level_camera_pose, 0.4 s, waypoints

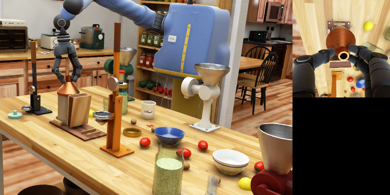R -351 355 1610, 13 99 -1, 72 -9 69, 34, tips 0 -29 176, 15 28 178, -15 28 178. Base. Camera 591, 2 25 97, 100 -8 0
R412589652513599499572491569034t500500500i500500500m500500500 B500500500

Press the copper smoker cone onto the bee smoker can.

R412578652511599500572492569040t500497500i500503500m500503500
